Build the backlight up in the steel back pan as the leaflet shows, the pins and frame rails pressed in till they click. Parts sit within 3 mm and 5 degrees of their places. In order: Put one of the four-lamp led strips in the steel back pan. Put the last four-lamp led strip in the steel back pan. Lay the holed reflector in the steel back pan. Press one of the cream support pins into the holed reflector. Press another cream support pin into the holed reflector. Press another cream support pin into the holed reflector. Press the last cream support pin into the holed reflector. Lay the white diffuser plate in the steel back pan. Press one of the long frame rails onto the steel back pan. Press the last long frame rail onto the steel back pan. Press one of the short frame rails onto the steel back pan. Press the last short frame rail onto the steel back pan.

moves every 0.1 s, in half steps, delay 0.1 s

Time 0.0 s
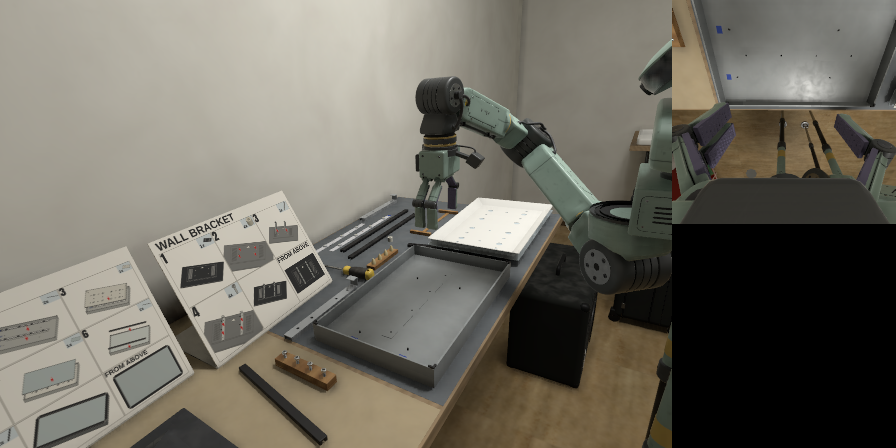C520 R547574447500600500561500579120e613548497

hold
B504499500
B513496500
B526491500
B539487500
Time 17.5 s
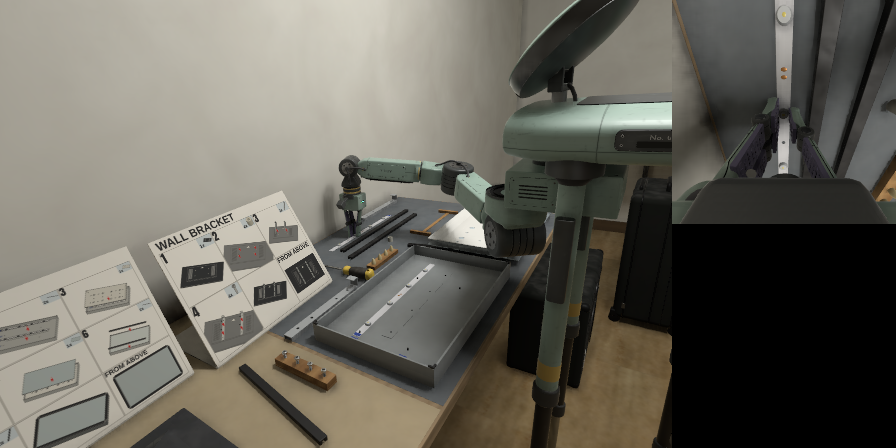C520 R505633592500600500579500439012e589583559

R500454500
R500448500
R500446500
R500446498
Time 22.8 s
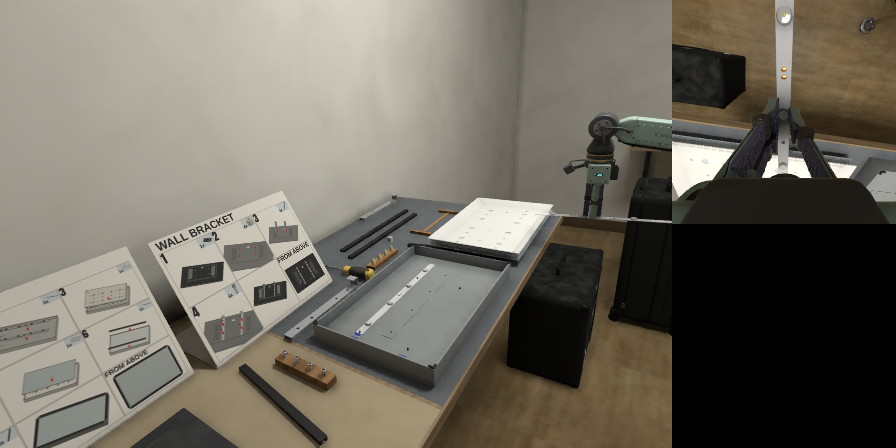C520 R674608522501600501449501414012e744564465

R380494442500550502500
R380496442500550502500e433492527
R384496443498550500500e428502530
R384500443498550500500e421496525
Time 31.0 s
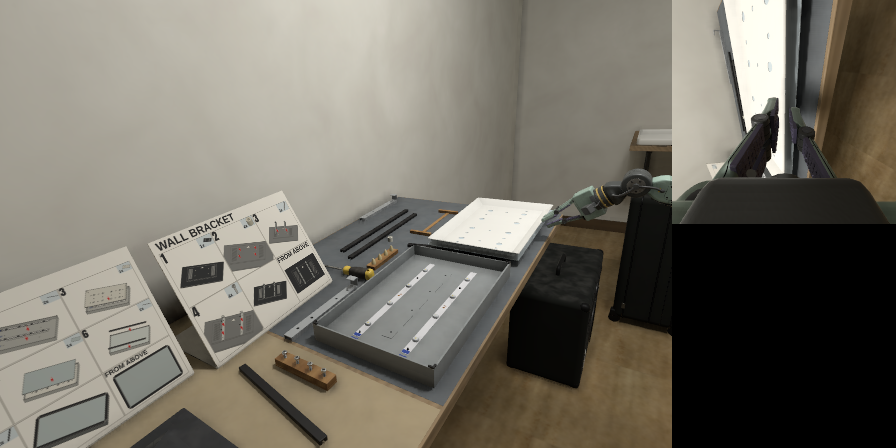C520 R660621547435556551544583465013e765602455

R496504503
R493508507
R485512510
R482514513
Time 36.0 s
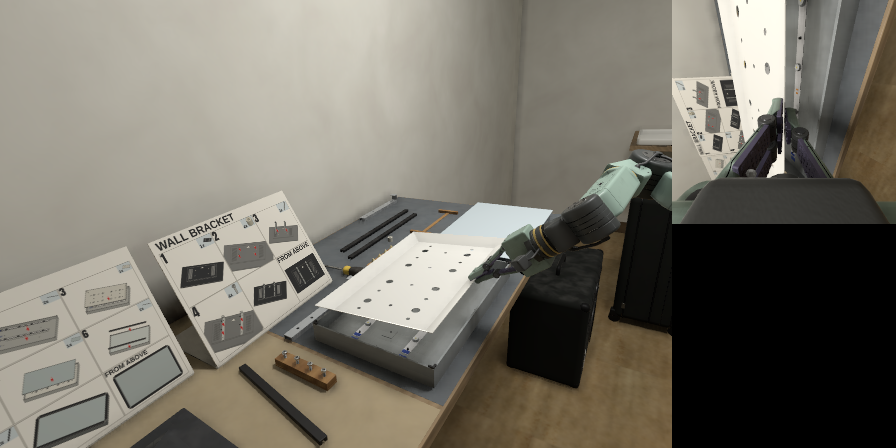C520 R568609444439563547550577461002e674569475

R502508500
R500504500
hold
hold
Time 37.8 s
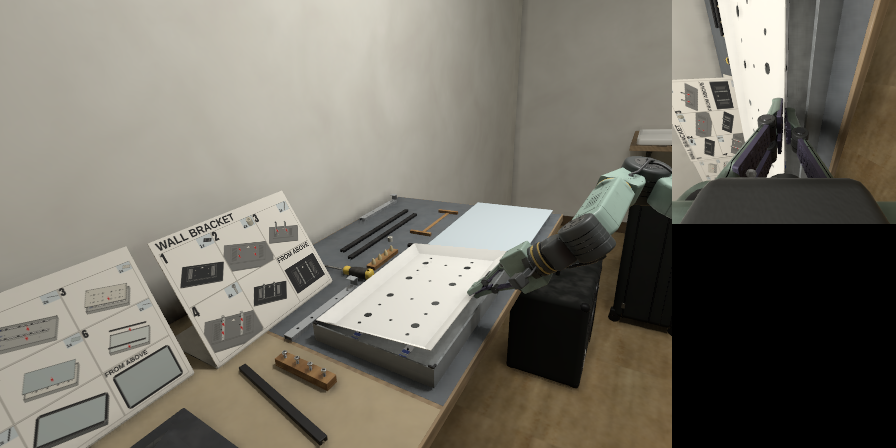C520 R568618445440564547550577461002e672573476

R502516500
R500514500
R500514500
R500510498
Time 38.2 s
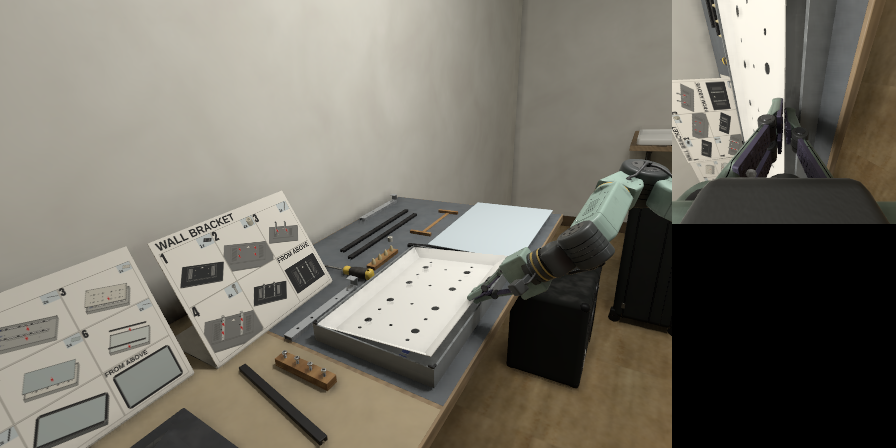C520 R568621445439564547550577461002e671574476

R500506498
R500502500
hold
hold
R500500500
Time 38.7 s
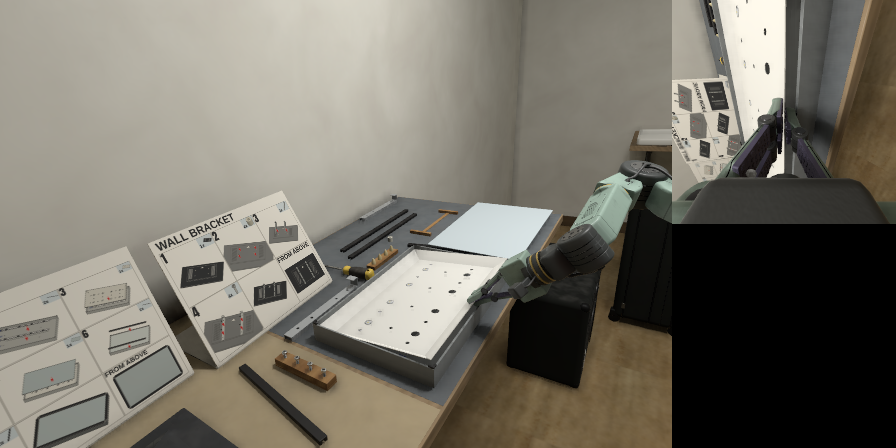C520 R568623444440564547550577461002e671575476

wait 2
R498496502
R496492503500500500514
R496492503500500500508
hold
R504498497
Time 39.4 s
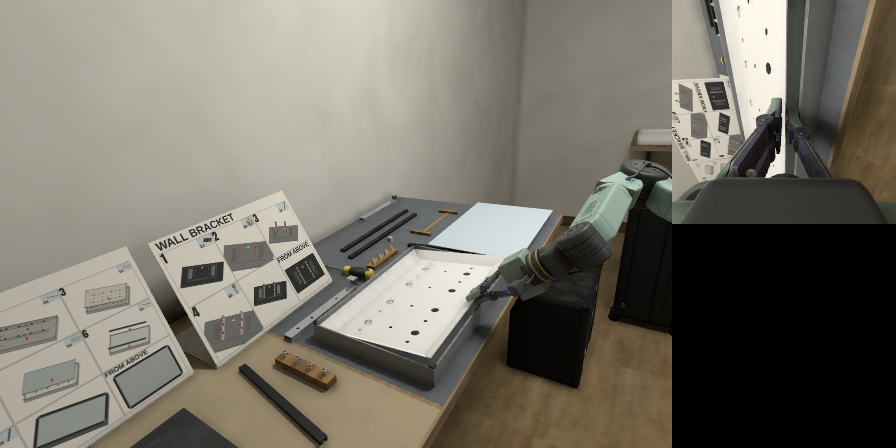C520 R567621445440564547551577460009e671574476

R509500493
R513500490
R516500487
R516496487
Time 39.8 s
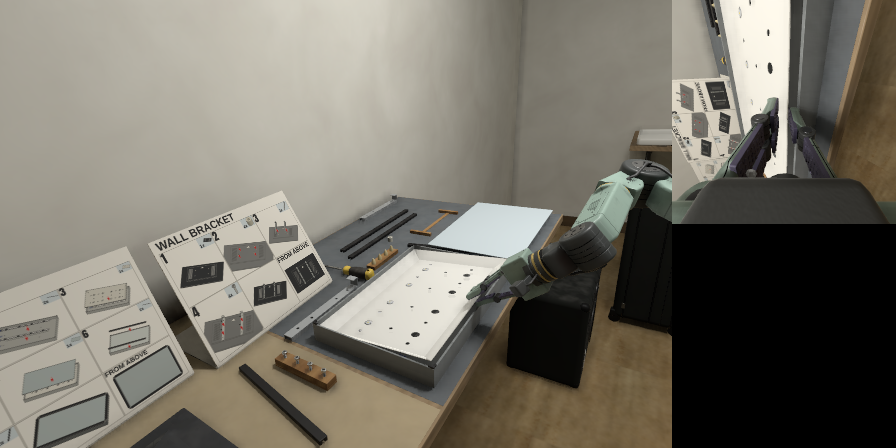C520 R569621444439564547550577461014e671574476

R516492487
R518484487
R518478487
R511484492
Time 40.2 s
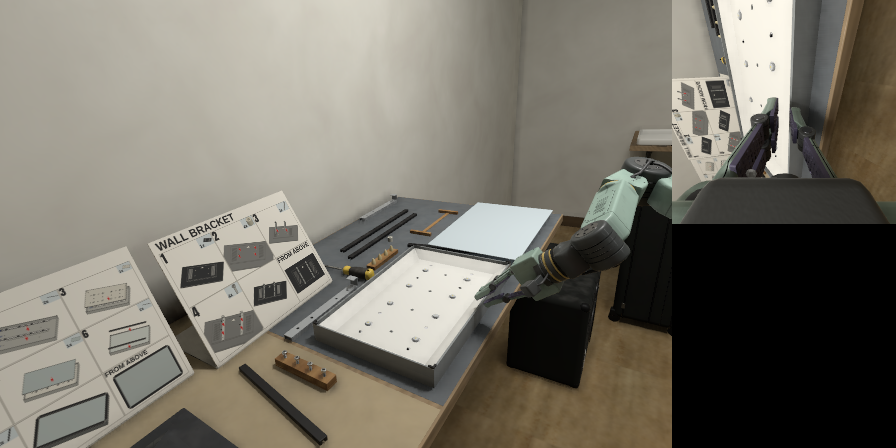C520 R572619441439564547550577461014e672573476

hold
hold
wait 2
R503492504
R507486509
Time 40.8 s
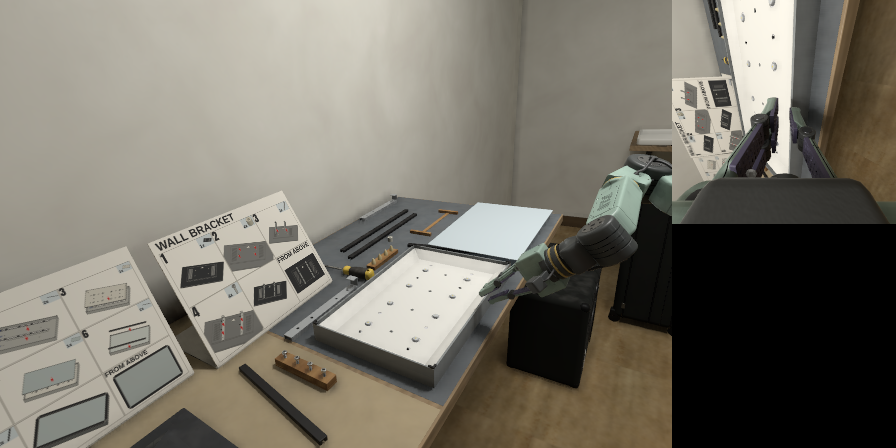C520 R574617440440564547551577461014e673571476

R518478525
R531476546
R549476569
R562482585
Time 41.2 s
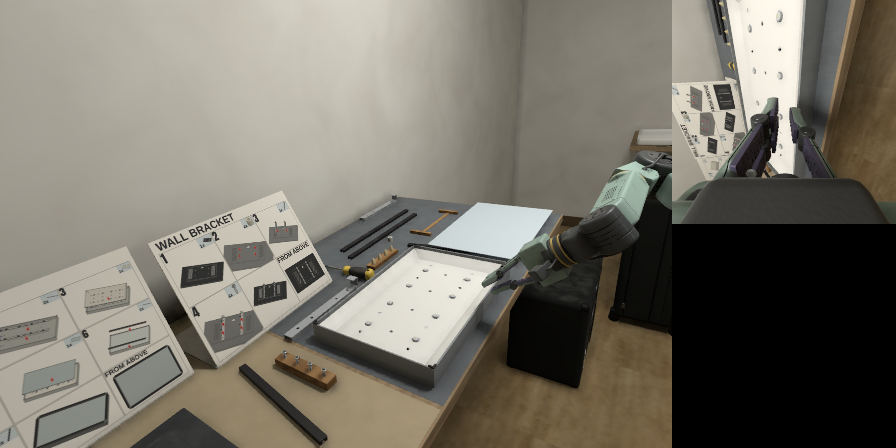C520 R578613445440564547550577461014e681570478

R568488595
R570496600
R572504598
R570510596
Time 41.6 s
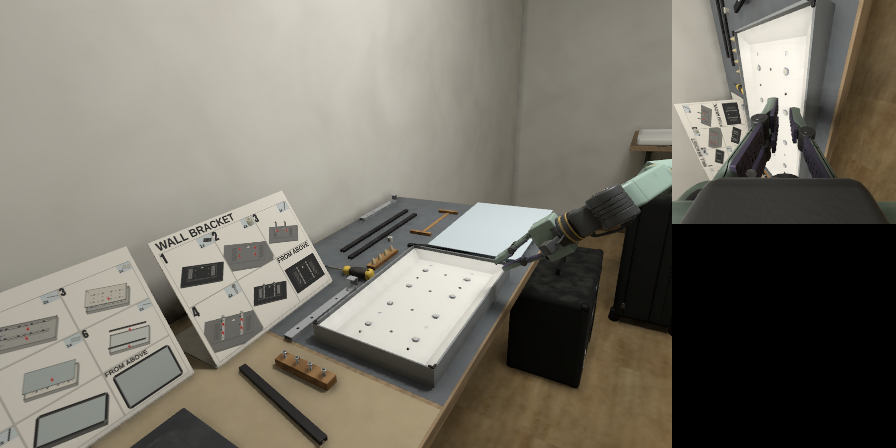C520 R592610465439564547551577461014e708574480

R560514584
R550516571
R531514546
R520510527
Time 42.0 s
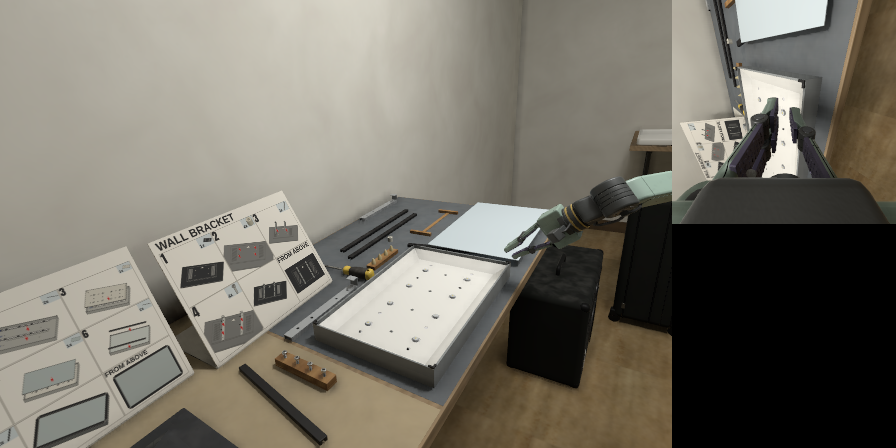C520 R605613483439564547551577461014e730581477

R508506511
R503502504
hold
hold
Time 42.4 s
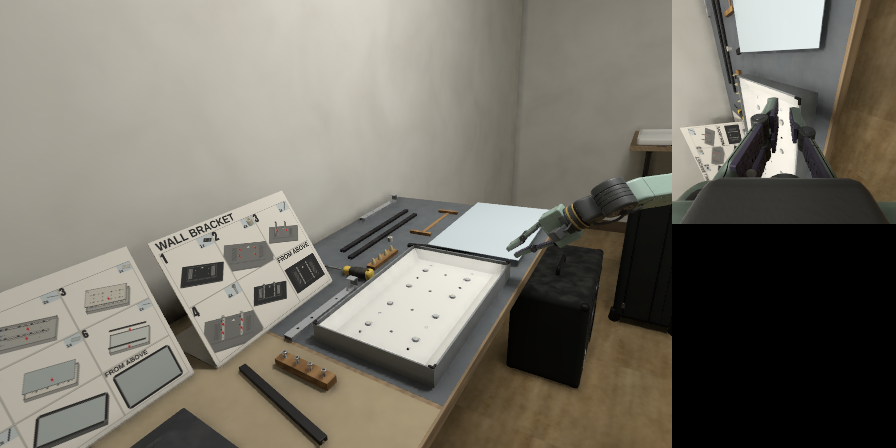C520 R608614487439564547550577461014e733582476

B501501501
B503505502
B505510505
B507516507
B509521510
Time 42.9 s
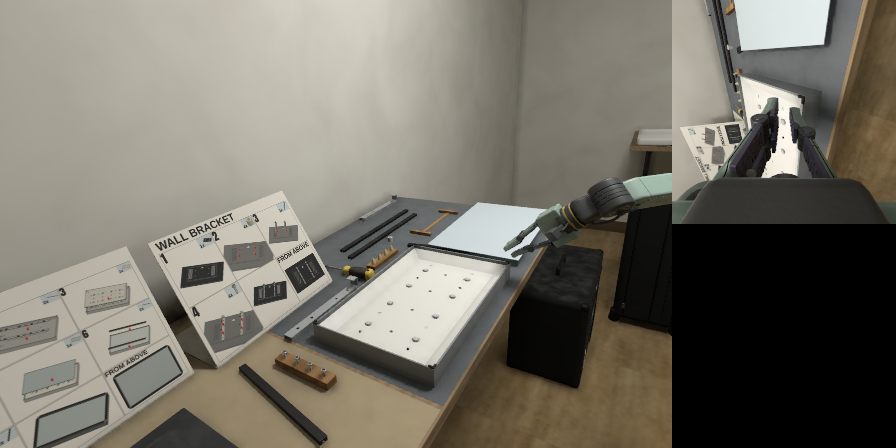C520 R605614487439564547551577461014e730582477

B511525512
B513528514
B515532516
B517536517
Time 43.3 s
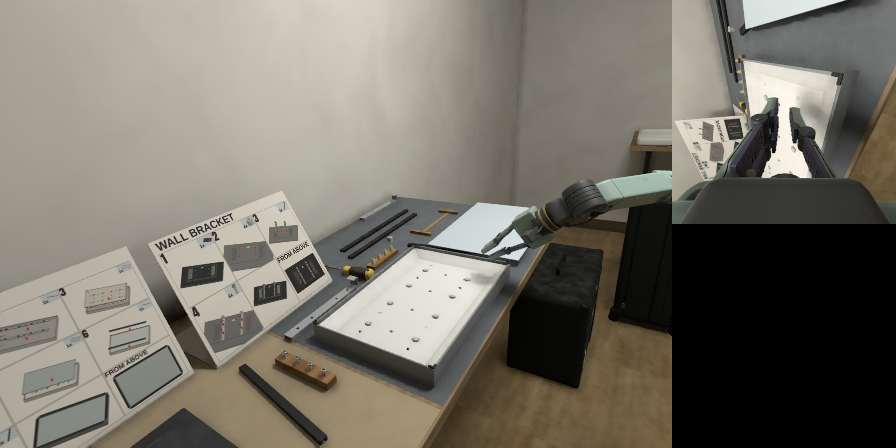C520 R589614486438564545552577463014e714582481

B518539518
B518541520
B518543521
B519543520
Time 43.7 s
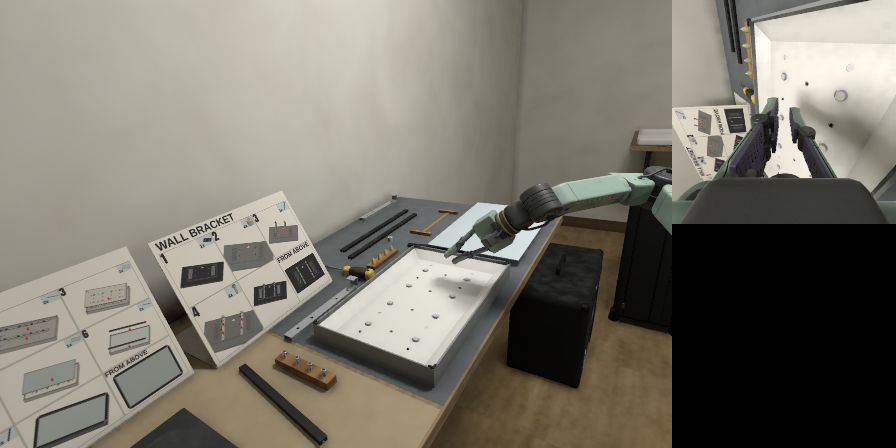C520 R563614485435564541554577466014e689582486

B520544521
B519543521
B518541520
B517538518
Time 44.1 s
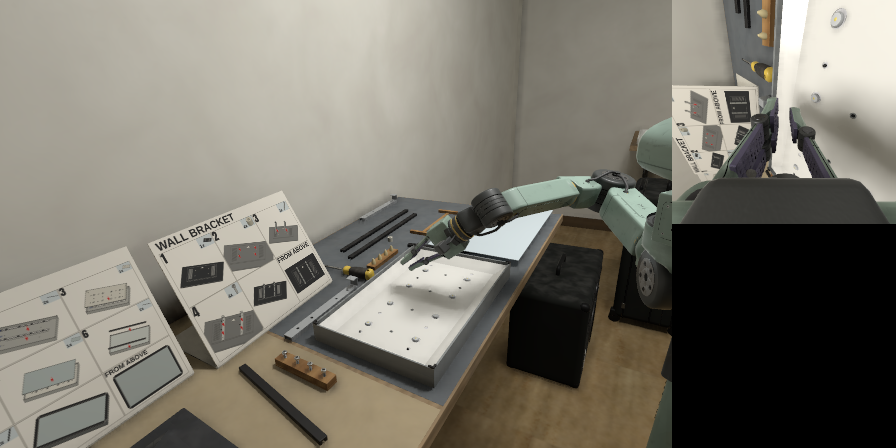C520 R534615481433564537556577469014e659582490

B517537518
B516534516
B513530514
B511525512
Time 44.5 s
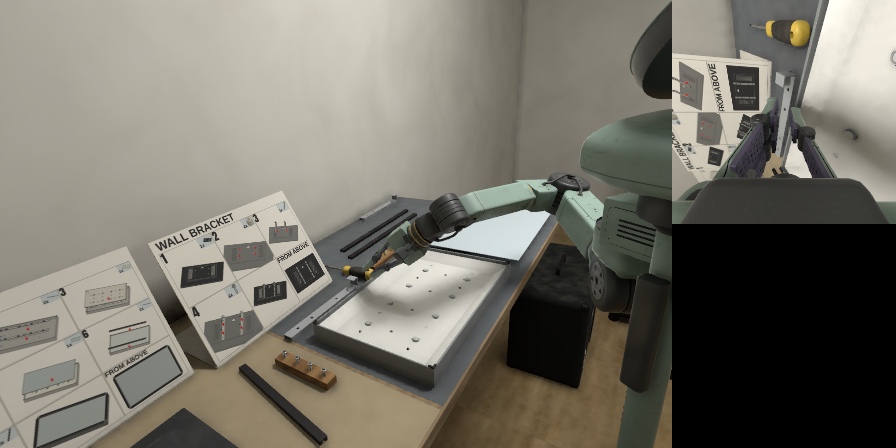C520 R509615477431564533558577472014e635582492

B509521510
B508516508
B506512506
hold
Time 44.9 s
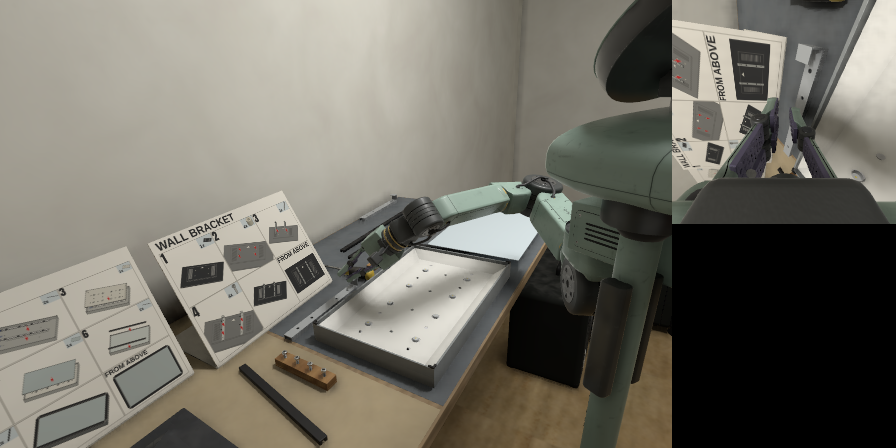C520 R495614473430564531559577474014e620582493

hold
hold
hold
hold
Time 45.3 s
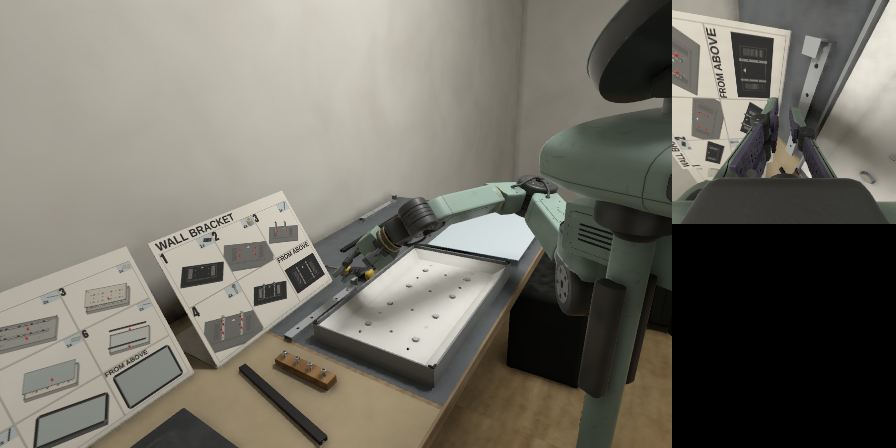C520 R494614473430564531559577474014e618582493

hold
hold
R504498510497502496504
R510494525496504490507
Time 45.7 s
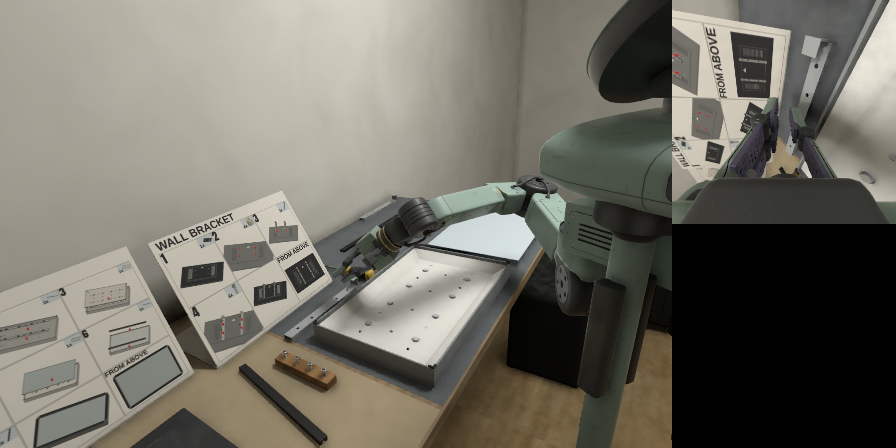C520 R494614473430564531559577474014e618582493

R520490548491506479500
R527490567485508470500
R536490589480512461500
R545496604477514455500
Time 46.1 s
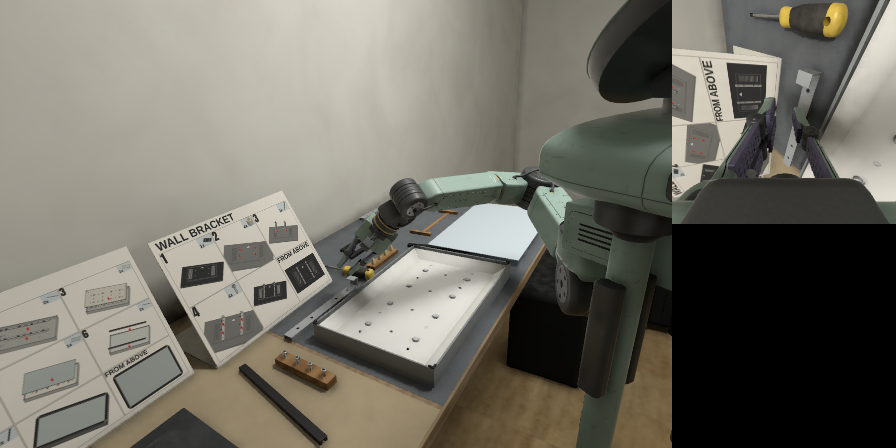C520 R498613484444578528569563465021e619577492

R548500610474516453500
R545508608472516454500
R545516608473514456500
R542522601473514460500
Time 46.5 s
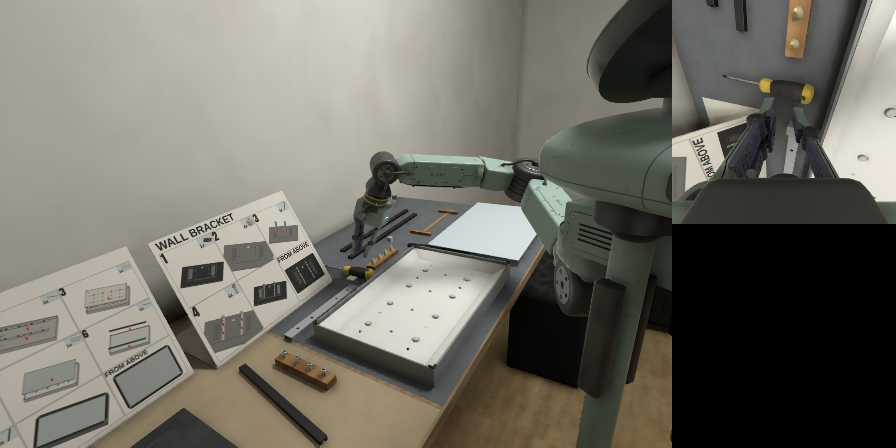C520 R508613508476596515580528447021e613571491

R535526580478512465500
R525526555486508474500
R515524534494506485500
R507518517
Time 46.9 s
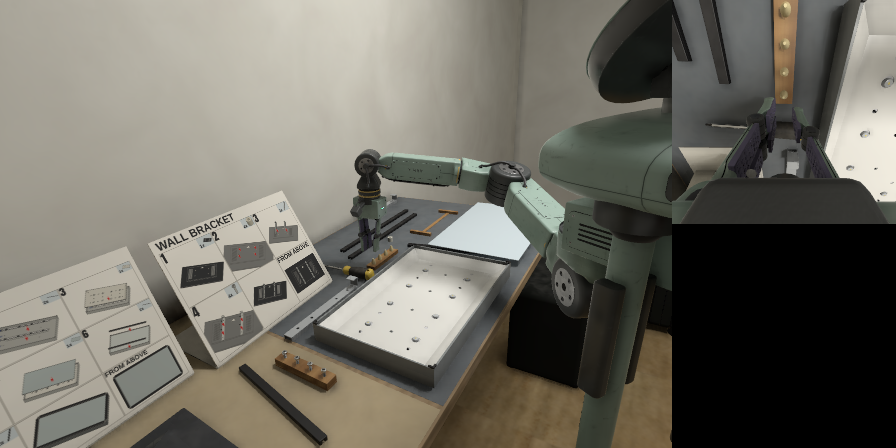C520 R515618523498600500579501439021e600572491

R501510506502500498500
hold
hold
hold
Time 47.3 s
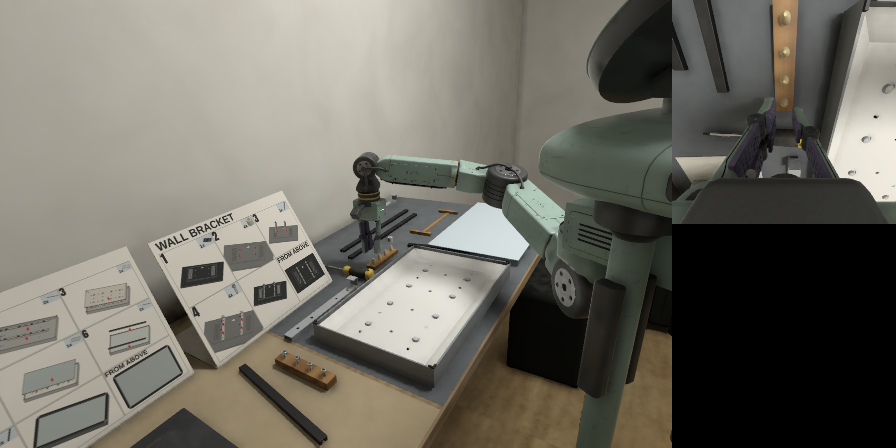C520 R515620524500600500579500439021e598573492

hold
R500512500
R500526500
R500540500
R500546500
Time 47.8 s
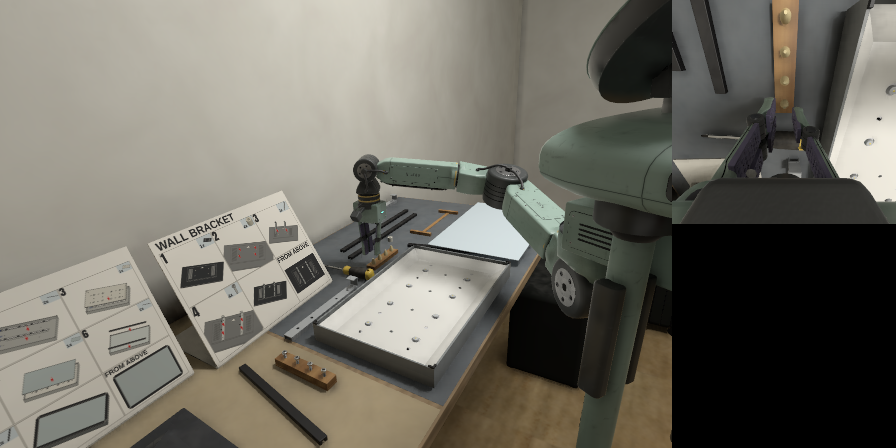C520 R515622524500600500579500439021e599574492

R500534500
R500518500
hold
hold
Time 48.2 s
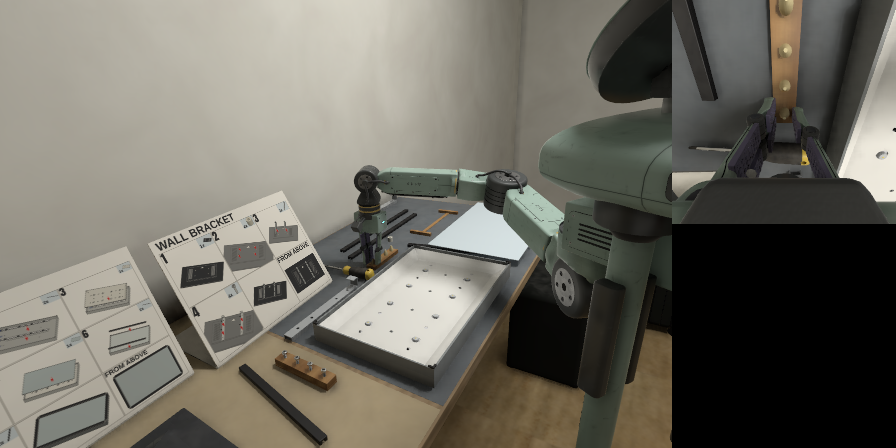C520 R515630524500600500579500439021e600577493

R500500500500500500479
hold
hold
hold
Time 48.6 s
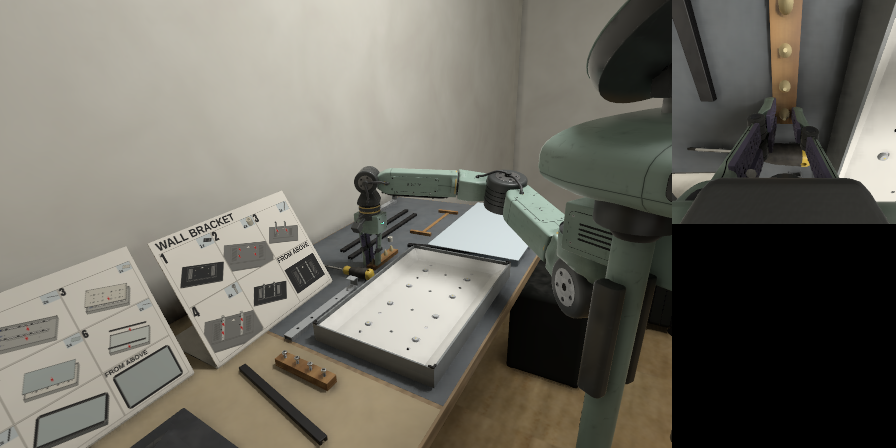C520 R515630524500600500579500439018e600577493

hold
hold
hold
hold
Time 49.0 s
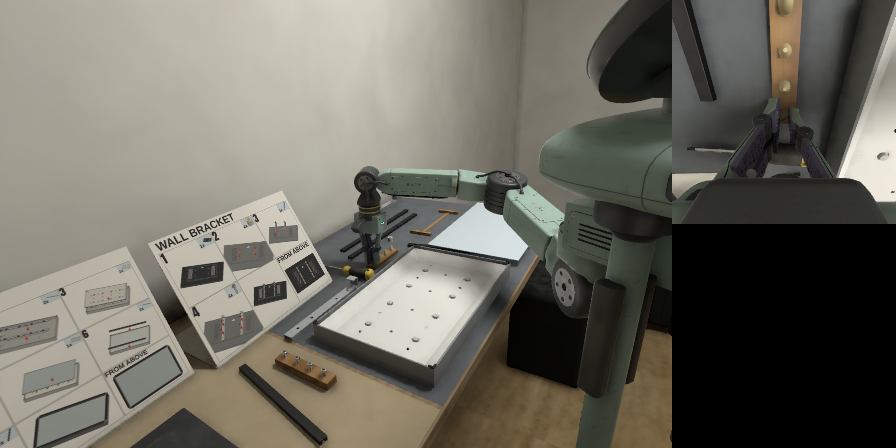C520 R515630524500600500579500439010e600577493

R500492500
R500480500
R500462500
R500450498
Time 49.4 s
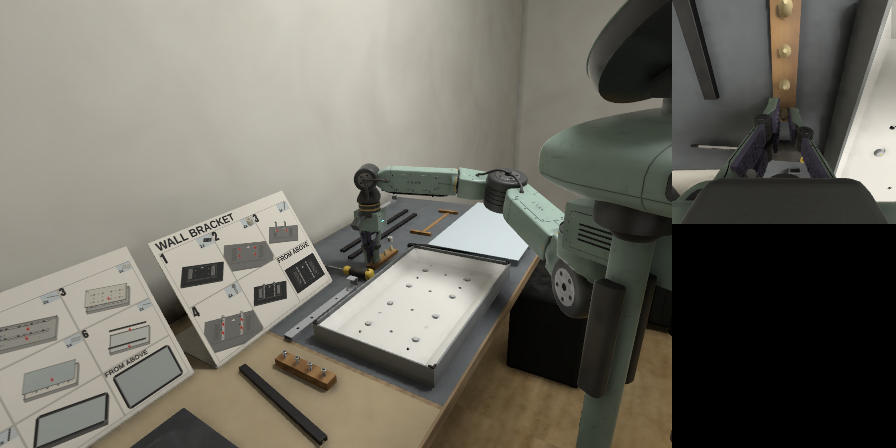C520 R515627524500600500579500439010e599576493

R500442486
R501442469
R501448445
R501458419
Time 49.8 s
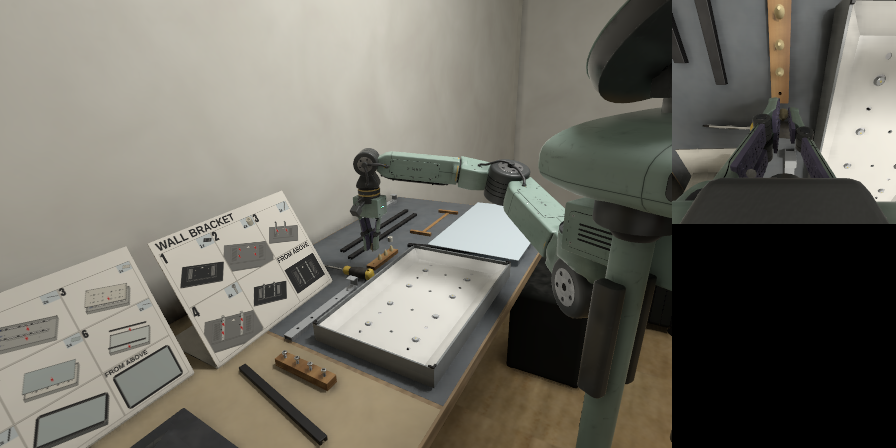C520 R516615520500600501579501439010e599571491

R502472398e521482495
R502482382e519486495
R503488376e514486496
R503492376
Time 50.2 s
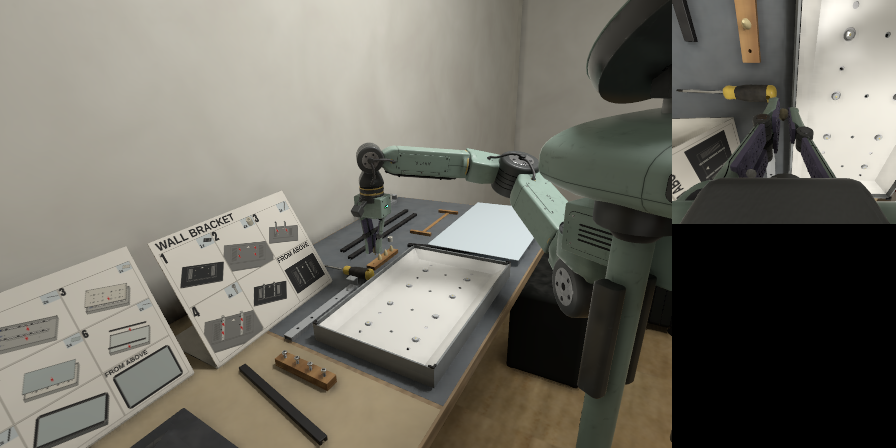C520 R516609497500600502579501439010e604566490

R502496372
R503502376
R500506374
R500510374
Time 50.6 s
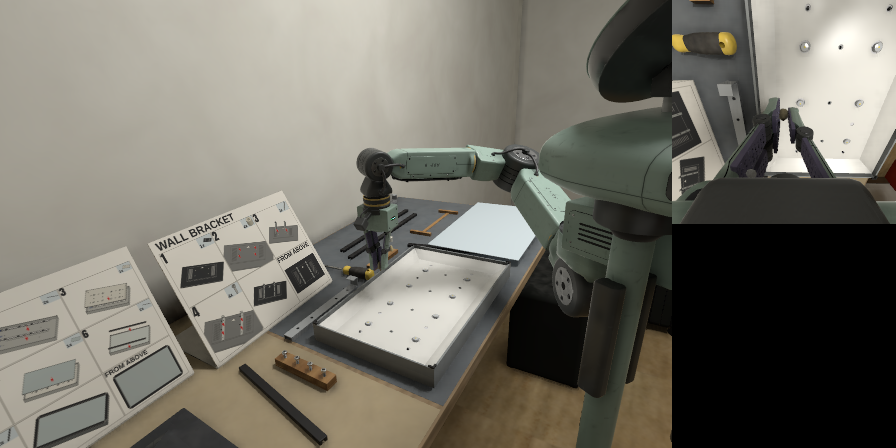C520 R516609470500600501579501439010e604562488

R501516376e460508500
R502520382e452520504
R501528405e458512501
R501536427e463506498
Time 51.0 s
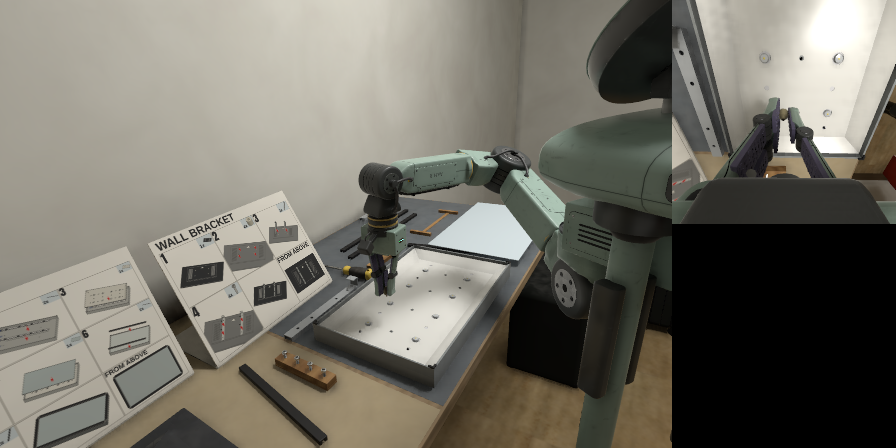C520 R517612445500600501579501439010e596562488

R501540455
R501538478
R498530490
R499518496
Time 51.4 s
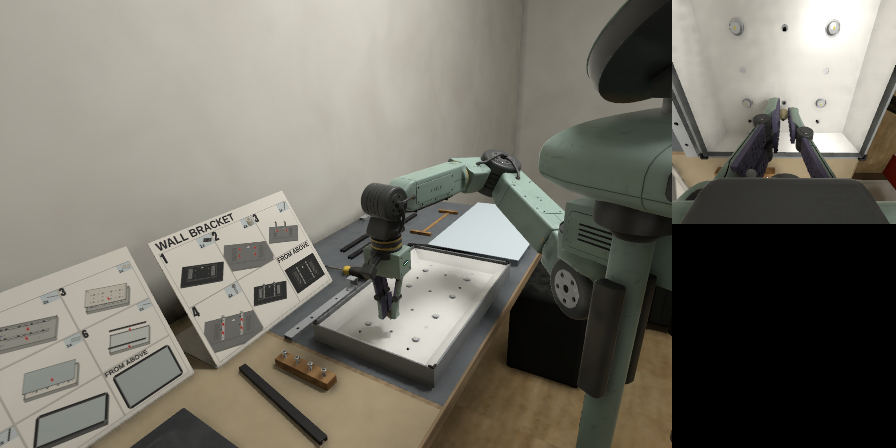C520 R517621436500600501579500439010e591563487

R500508500
hold
hold
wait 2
R500510502
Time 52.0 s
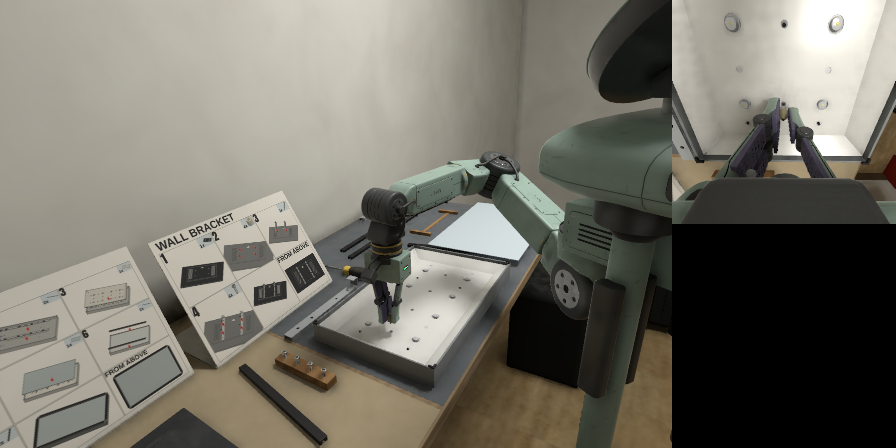C520 R517622436500600500579500439010e591564488

R500520502
R502522502
R502518500500502502500
R500518500
